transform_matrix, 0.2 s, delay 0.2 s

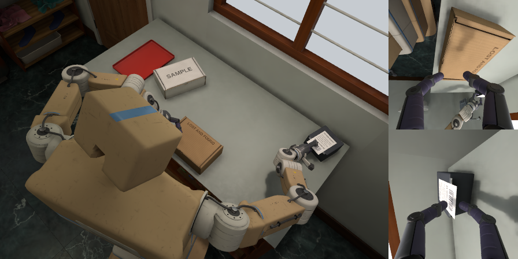R 608 -513 83, 74 -49 -47, -39 26 -88, 22, tips 0 -19 146, 0 19 147. L 369 39 145, 8 -52 -85, 100 1 9, 38, tips 0 28 146, 0 -27 146. Base. Camera -177 -262 1227, 48 20 -85, 42 -91 2
right matrix: -0.553 -0.391 0.736 0.608 -0.833 0.258 -0.489 -0.513 0.001 -0.883 -0.469 0.083; gripper: 0.022; thumb: 0.000 -0.019 0.146; index: 0.000 0.019 0.147
left matrix: 0.038 0.996 0.083 0.369 0.855 0.011 -0.519 0.039 -0.518 0.091 -0.851 0.145; gripper: 0.038; thumb: 0.000 0.028 0.146; index: 0.000 -0.027 0.146
base: 0.000 0.000 0.000

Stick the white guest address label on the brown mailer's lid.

right matrix: -0.553 -0.392 0.735 0.614 -0.833 0.259 -0.489 -0.517 0.001 -0.883 -0.469 0.079; thumb: 0.000 -0.020 0.146; index: 0.000 0.020 0.147
